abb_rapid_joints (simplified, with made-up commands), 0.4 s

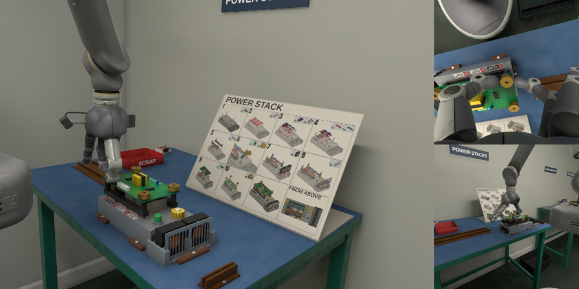R joints 3 16 13 134 -16 36 -54, 428 64 101, 0 0 -100, 50 87 0, 29, tips 0 -27 158, 30 123 159, 0 25 160, -30 120 161. Torso joints 747. Base. Camera -129 -564 391, 84 49 -24, 52 -85 6
MoveAbsJ [2.6,15.7,13.3,134.0,-15.8,36.1,-53.6], v10, fine, tool0;
g_MoveTo 28.7;
Set_thumb [0.0,-27.2,158.0];
Set_index [30.3,123.1,158.5];
Set_middle [0.0,24.8,160.4];
Set_ring [-30.3,120.3,160.9];
Set_torso [746.9];
Set_base [0.0,0.0,0.0];

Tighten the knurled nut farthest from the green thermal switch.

MoveAbsJ [3.4,13.6,13.8,132.6,-15.7,40.1,-56.1], v60, fine, tool0;
g_MoveTo 30.6;
Set_thumb [0.0,-28.2,158.0];
Set_index [30.3,124.9,156.8];
Set_middle [0.0,25.8,160.4];
Set_ring [-30.3,123.1,158.0];
